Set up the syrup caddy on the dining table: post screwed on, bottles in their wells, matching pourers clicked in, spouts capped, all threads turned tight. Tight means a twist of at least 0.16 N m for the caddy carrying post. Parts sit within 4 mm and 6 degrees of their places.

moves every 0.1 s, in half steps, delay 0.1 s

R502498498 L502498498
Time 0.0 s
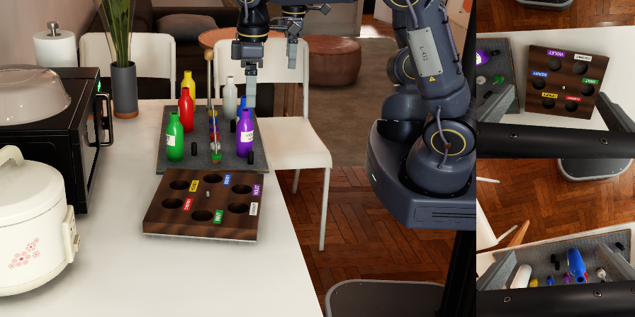C527 R540627658500600500496500400110e614543664 L509618559500600500495500400110e578547524

R502494498 L502494498
R502482498e498482500 L502482500e498484500
R502464500e498464500 L502466500e498466500
R502450500e500454500 L502452498e500454502
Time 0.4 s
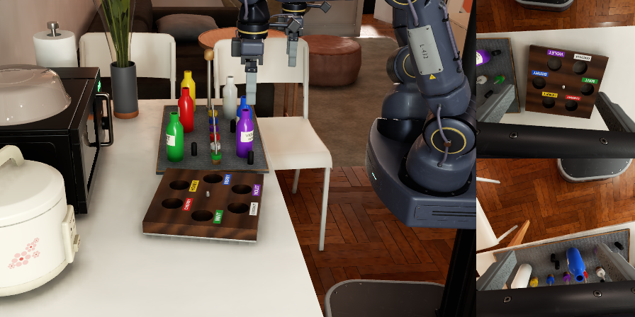C527 R540625657500600500496500400110e614542664 L509615559500600500495500400110e578546524

R502444500e502456500 L502444498e502454502
R502450498e500458500 L502450500e500458500
R500454498e498458500 L502454500e498458500
R502456498e498458500 L502456498e498458500
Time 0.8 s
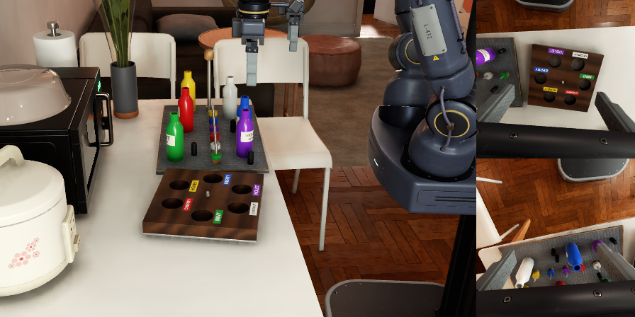C527 R540615658500600500496500400110e615533664 L509606559500600500495500400110e578537524

R502460500e498458500 L502458498e498458500
R502466500e496458499 L502466498e498458500
R502480498e494466501 L502480498e498468502
R502494498
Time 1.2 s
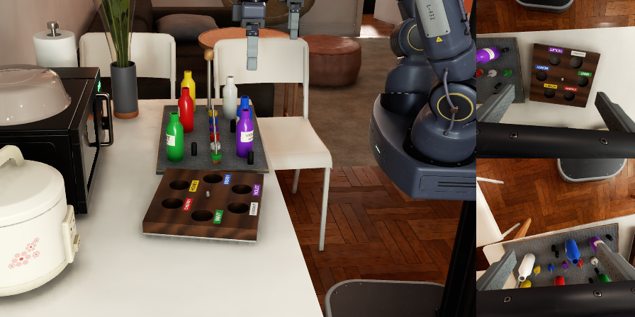C527 R540606658500600500496500400110e615524664 L509597559500600500495500400110e578528524

L502498500
hold
hold
hold
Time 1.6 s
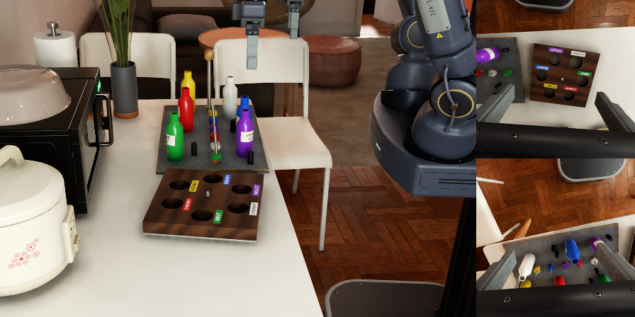C527 R540606657500600500496500400110e614522664 L509597559500600500495500400110e578526524

B504502500
B515507500
B530513500
B542518500
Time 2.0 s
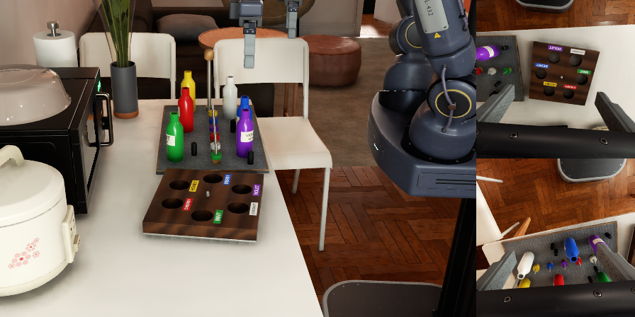C527 R539606657500600500496500400110e612522663 L507596558500600500495500400110e575526523

B550521500
B552522501
B550521501
B542518500
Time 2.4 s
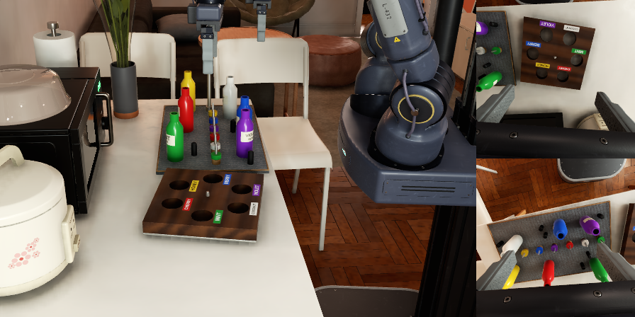C527 R515606648500600500496500400110e592522656 L483597549500600500496500400110e556526516

B529513500
B514506500
hold
hold
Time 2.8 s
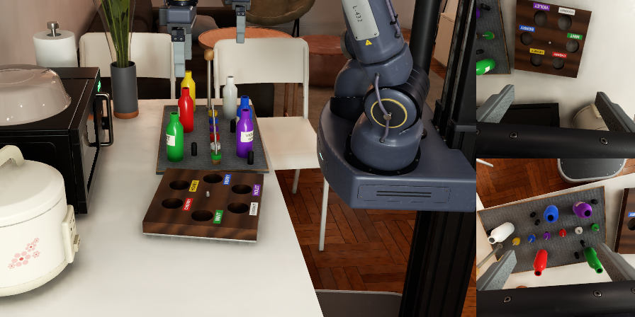C527 R504606643500600500496500400110e579522650 L473597545500600500496500400110e543526510

hold
hold
hold
hold
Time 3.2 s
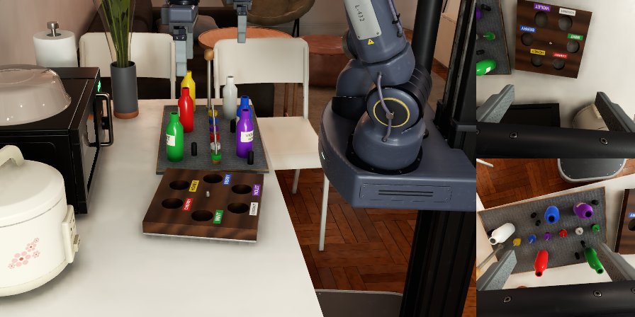C527 R504606644500600500496500400110e579522651 L473597545500600500496500400110e543526511

hold
R499480508 L511498481
R493464523500498500460 L522500459
R481462552500494500460 L533498434
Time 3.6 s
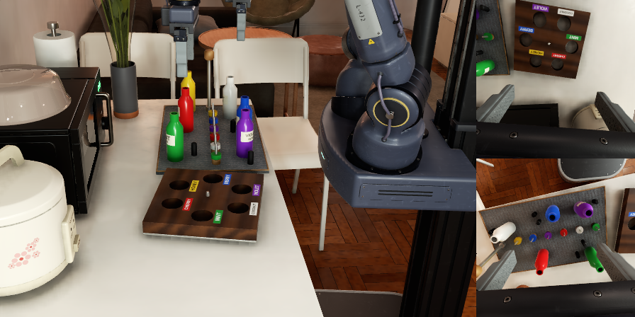C527 R504604645500600500496500400110e579522651 L474597543500600500496500400110e543526510

R471472579500490500460 L543498419
R463494596500490500500 L546498409
R461514598502490500460 L546500409
R460530600502488500470 L547498407
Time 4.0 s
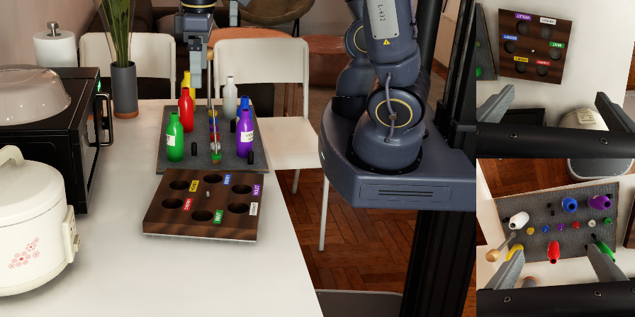C527 R497600662500600499502499400079e574523651 L482597526500600500496500400110e554523502

R461536598502488502500 L546498409
R461540598500490502500 L547498407
R461540592500490502500 L546498411
R463546592502488500500 L546498411
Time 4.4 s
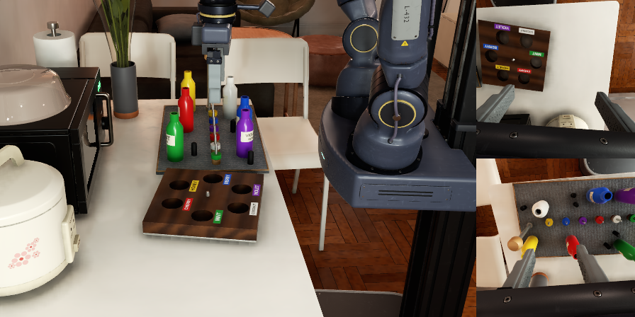C527 R489608682500600499511499401056e561527656 L492597507500600500495500400110e566522495

R466552588502488500500 L546500411
R469558579502490502500 L544500409
R475562563502492502500 L544498413
R485556540 L538498426
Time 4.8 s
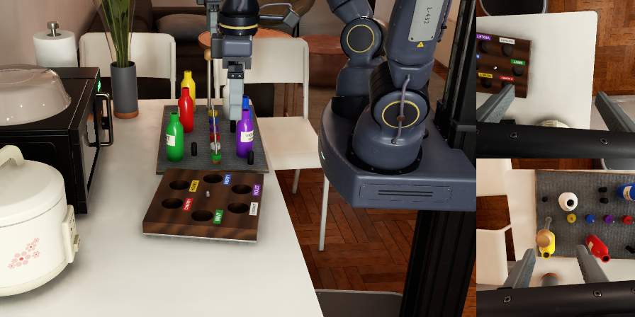C527 R482618698500600500518500402056e549537663 L500597491500600500495500400110e576522492

R493540519 L529500447
R499520506 L516500470
hold
hold
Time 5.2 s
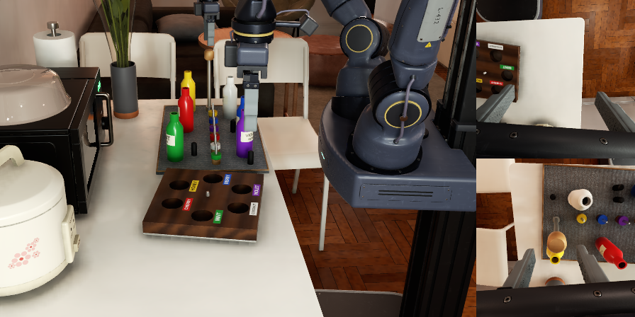C527 R480627704500600500520500402056e544542667 L505597479500600500495500400110e581522492

hold
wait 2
R502496498 L502498498
hold
hold
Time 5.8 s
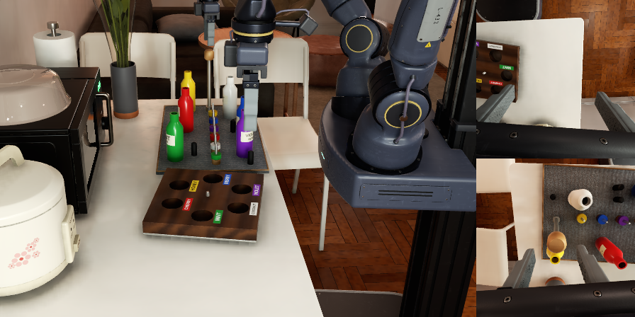C527 R480627704500600500520500402056e544542667 L505597479500600500496500400110e581522492

hold
R503520496
R503542496
R502552498
R502546498
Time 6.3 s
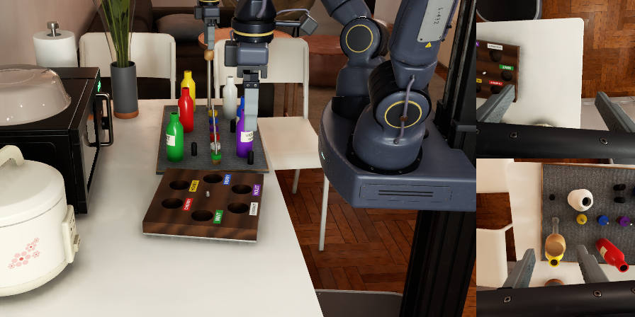C527 R480631704500600500520500402056e543543667 L505597479500600500496500400110e581522492

R502534498
R502520498500500500468
R502508500
R502504500
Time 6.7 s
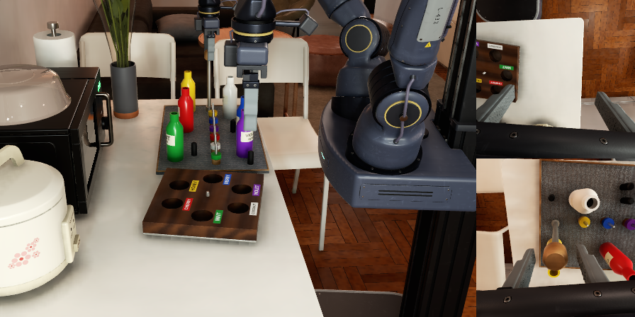C527 R480639704500600500520500402056e541545668 L505597479500600500496500400110e581522492

hold
R502500498
hold
hold
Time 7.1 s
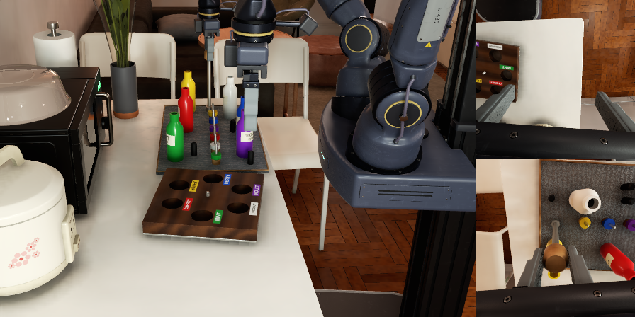C527 R480640704500600500520500402031e541546668 L505597479500600500496500400110e581522492

hold
hold
R502476500
R503452496
R500428484500496502500
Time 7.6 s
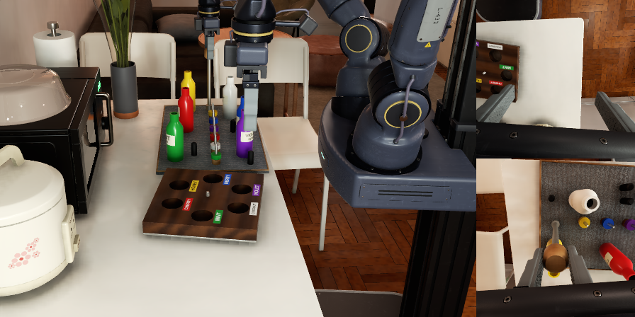C527 R480637704500600500520500402031e541545668 L505597479500600500496500400110e581522492

R500418468500492500500
R501422444500478500500
R502442426500466500500
R503458414500460500500
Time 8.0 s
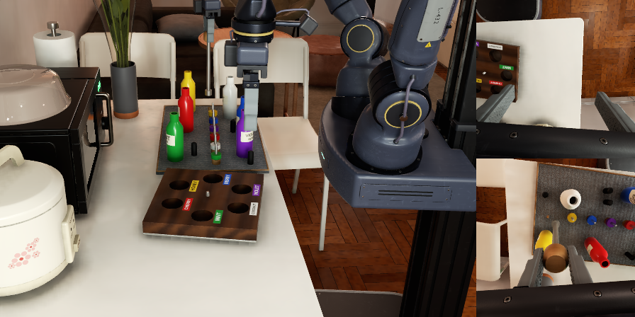C527 R480622695500600500531500405031e546539664 L505597479500600500496500400110e581522492

R504470410500462500500
R505478406500460500500
R505484406498460500500
R505490406498460500500
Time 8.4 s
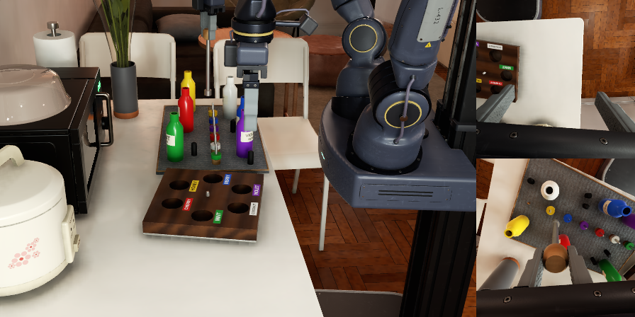C527 R481616676500600501557501418031e552532658 L505597479500600500496500400110e581522492

R505492404500462500500
R507494404500462500500
R507496404500460500500
R507498406500460500500
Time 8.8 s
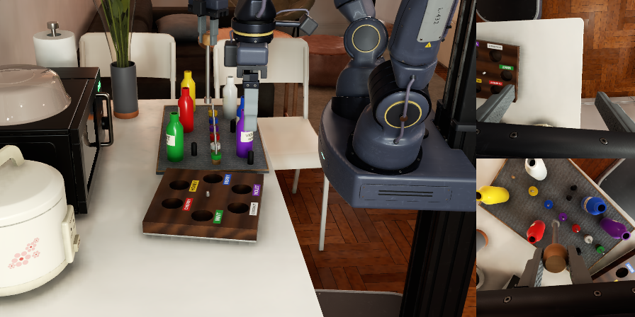C527 R481615656500600500577500437031e555529655 L505597479500600500496500400110e581522492

R505498404498460500500
R505498404498460500500
R505498406500460500500
R505496404500460500500 L504498501
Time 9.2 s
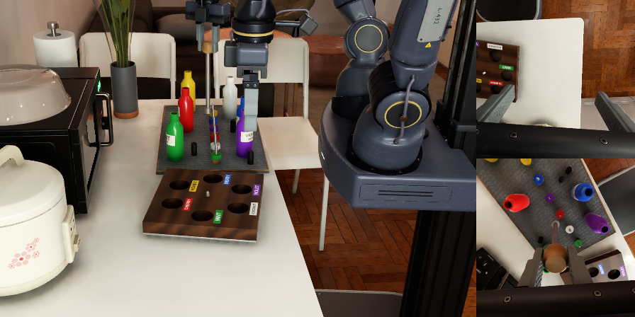C527 R482615636500600500593500463031e554528651 L505597479500600500496500400110e581522492

R505496406498462500500
R505494404498460500500
R505494404500460500500
R505492406500460500500
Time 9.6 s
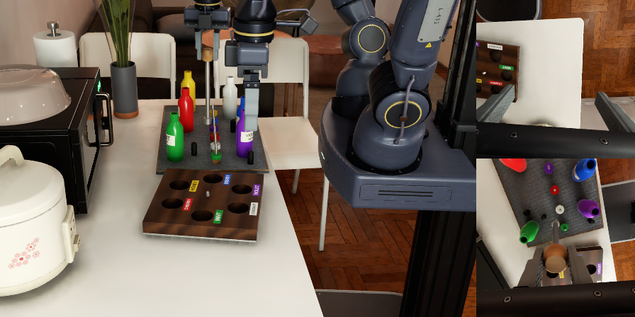C527 R482614615500600500600500491031e550528647 L506597479500600500496500400110e581522492

R505492406500462502500
R505492406498460502500
R504494408500462500500
R505494406500460500500
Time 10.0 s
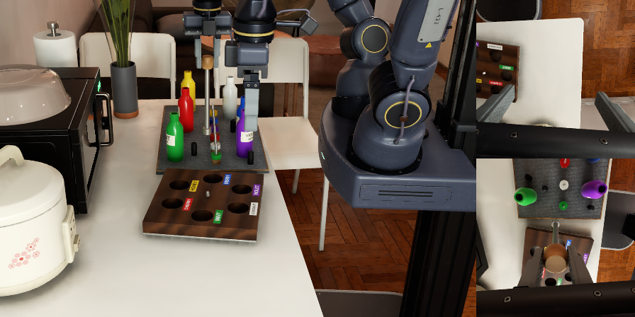C527 R483613596500600500598500519031e544530641 L506597479500600500496500400110e581522492

R505496404500460500500
R505500404498460500500
R507506406498460500500
R507512406498460502500
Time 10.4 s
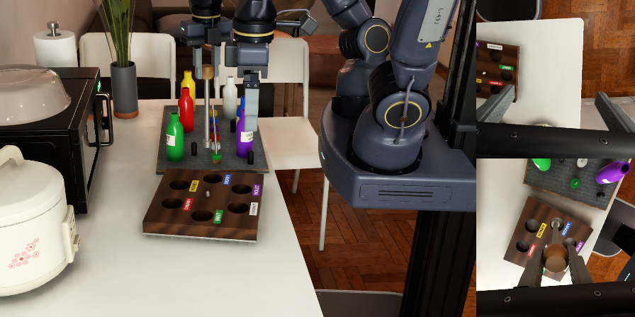C527 R483613578500600500590500543031e536533632 L506597479500600500496500400110e581522492

R506518410500464502500
R506532412500474500500
R507546418500486500500
R505550444
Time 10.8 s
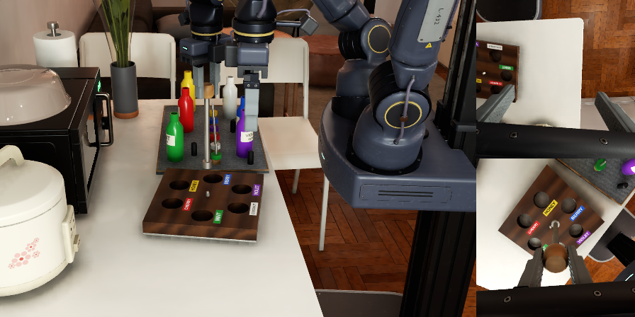C527 R484619556500600500575499566031e528538620 L506597478500600500496500400110e581522492

R503542474
R503522496
hold
hold
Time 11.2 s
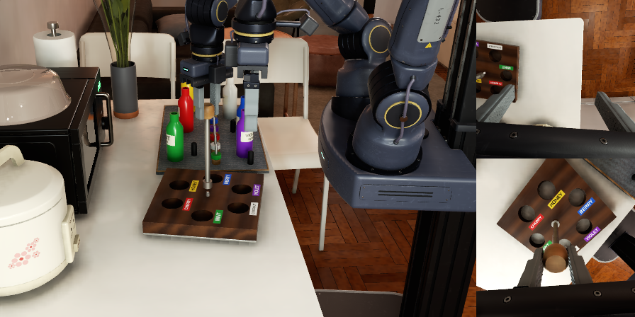C527 R484626550500600500575500566031e524542613 L506597479500600500496500400110e581522492

hold
hold
R501498504
R503498506
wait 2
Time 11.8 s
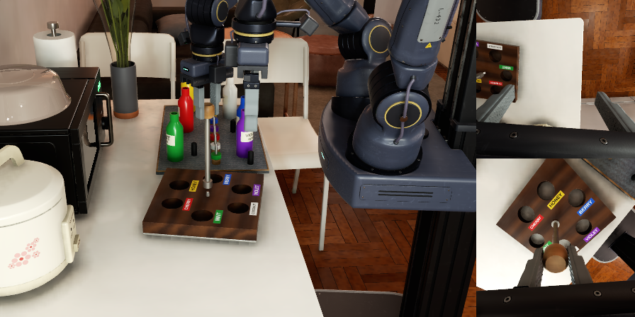C527 R485626551500600500575500566031e524542614 L506597478500600500496500400110e581522492

hold
R502504500
R502512500
R502514502
R502510502
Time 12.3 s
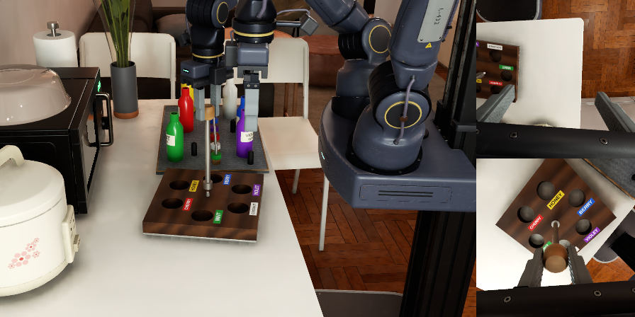C527 R485627551500600500575500566031e524543614 L506597478500600500496500400110e581522492

R502508502
R502510502
R502510502
R502510502
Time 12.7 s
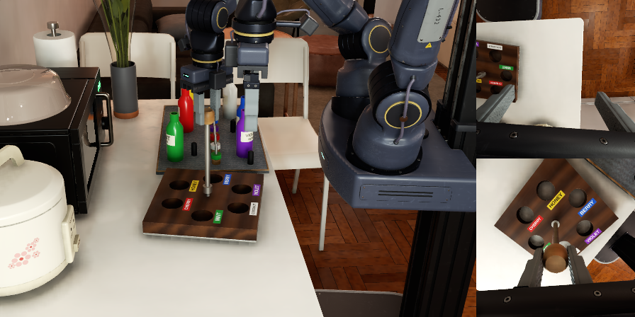C527 R484630551500600500575500566031e523543613 L506597478500600500496500400110e581522492

hold
R502500502
hold
hold
R502500502500546500506
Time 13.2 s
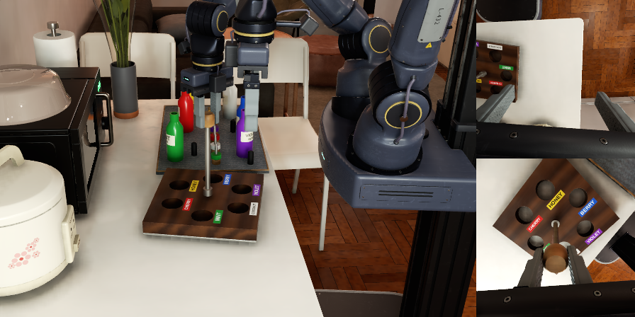C527 R485631551500600500575500566031e522544613 L506597478500600500496500400110e581522492

R502500502500592500500
R502500502500612500500
R502500502500612500500
R502500502500614500500
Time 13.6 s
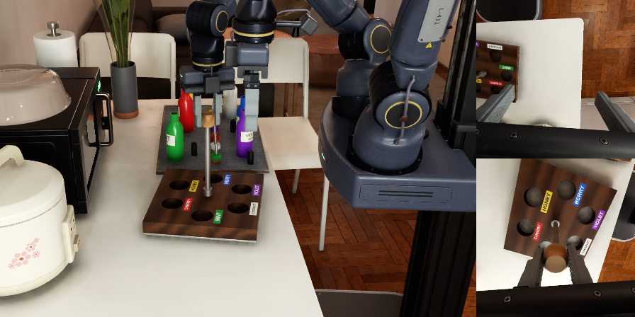C527 R485631551500600500598500520031e525541610 L506597478500600500496500400110e581522492

R502500502500614500500e517490480
R502500502502614500500
R502500502502614500500
R502500502500612500500 L502498502
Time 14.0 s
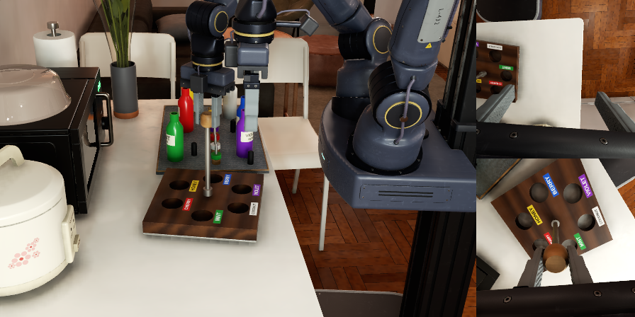C527 R485631550500600500587500450031e529539606 L506597478500600500496500400110e581522492

R502500502500614500500
R502500502500614500500
R502500502500614500500
R502498502502614500500
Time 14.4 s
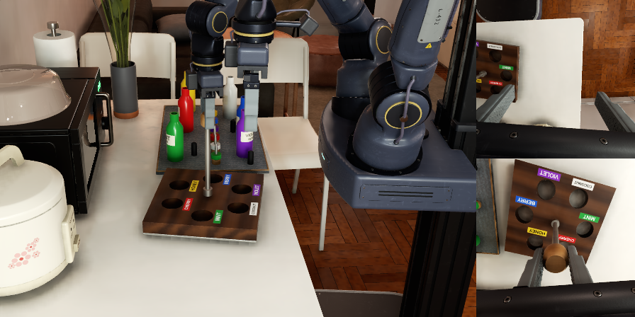C527 R485631550500600500513500401031e534537600 L505597478500600500496500400110e581522492

R502498502502614500500
R501498504502614500500
R501498504502612500500
R501498504502612500500
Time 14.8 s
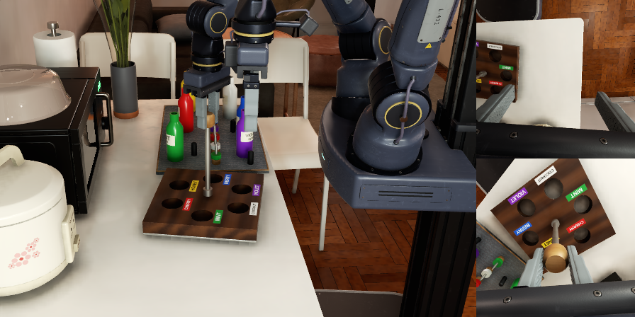C527 R485631550500600500435500424031e539535594 L505597478500600500496500400110e581522492

R501498504502614500500
R501498504502610500500
R502500502500602500510
R502500502500566500500
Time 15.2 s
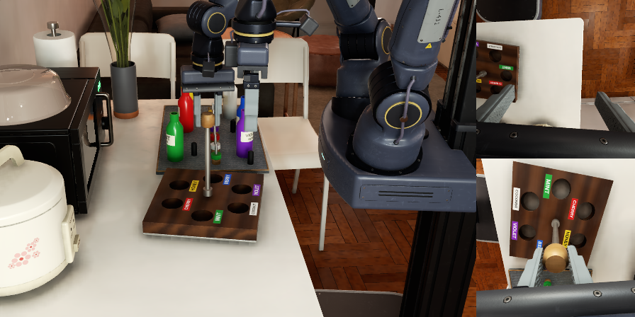C527 R485631550500600500400500495031e544536587 L505597478500600500496500400110e581522492

R502500502502530500500
hold
hold
R502498502
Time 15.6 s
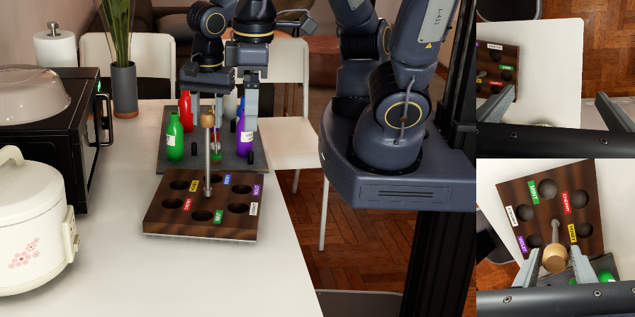C527 R485632551500600500403500525040e545536584 L505597479500600500496500400110e581522492

hold
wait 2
R502498502498456500500
R502498502498410500500
R502498502500388500500
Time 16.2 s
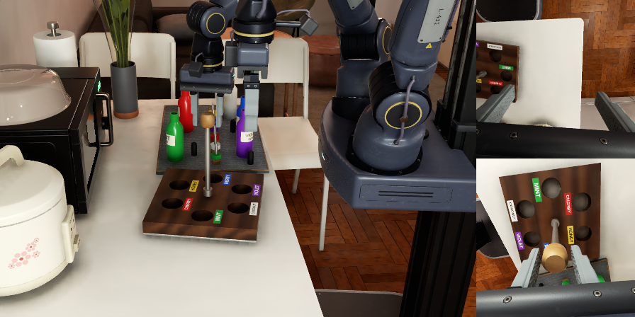C527 R484632551500600500400500504041e545536585 L506597478500600500496500400110e581522492

R502498502500388500500
R502498500500388500500
R502498502500388500500
R504498503500390500500
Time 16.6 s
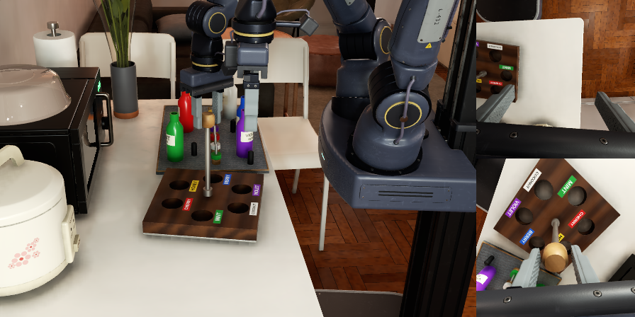C527 R484632551500600500428500430041e540535592 L505597479500600500496500400110e581522492

R502498502500388500500
R502500502500388500500
R502500500500388500500
R504498501500388500500
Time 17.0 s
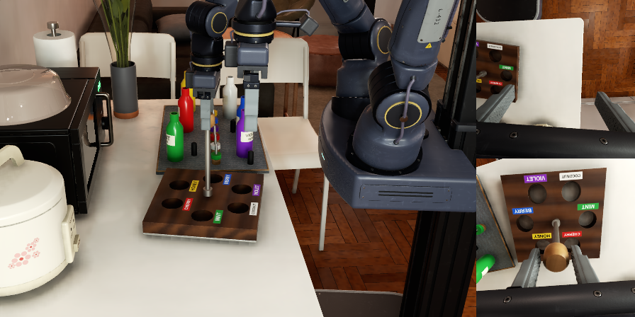C527 R484632551500600500502500400041e535536598 L505597479500600500496500400110e581522492

R504498503500388500500
R502498502500390500500
R502500502500388500500
R502500502500388500500
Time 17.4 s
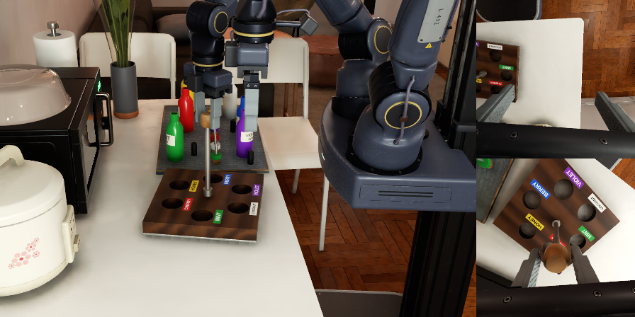C527 R484631551499600500574501433041e531538604 L505597479500600500496500400110e581522492

R502498502500388500500
R502498502500390500500
R502498502500388500500
R502500502500388500500
